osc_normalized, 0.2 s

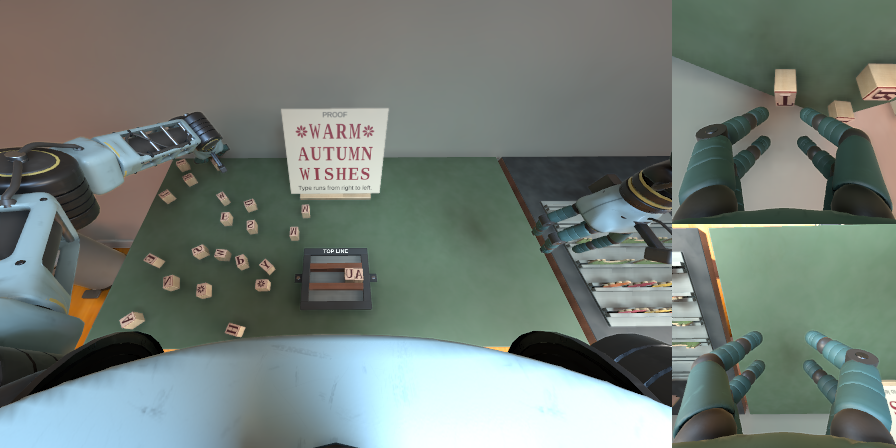R 307 -430 194, 0 0 -100, 0 100 0, 44, tips 19 -30 131, 19 30 131, -19 30 131, -19 -30 131. L 689 413 63, 53 41 -74, -62 79 0, 31, tips 18 24 131, 19 -24 131, -19 -23 131, -19 23 131. Base. Head 0 60. Camera 120 -1 581, 50 0 -87, 0 -100 0

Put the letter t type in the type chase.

[0.000, 0.000, 0.000, 0.000, 0.000, 0.000, 0.22, 0.000, 0.000, 0.000, 0.000, 0.000, 0.000, 0.000, 0.000, 0.000, 0.000, 0.000, 0.000, -0.007, -0.004, -0.086, 0.001, 0.001, -0.012, 0.44, 0.000, 0.000, 0.000, 0.000, 0.000, 0.000, 0.000, 0.000, 0.000, 0.000, 0.000, 0.000, 0.000, 0.000, 0.000, 0.000, 0.000]
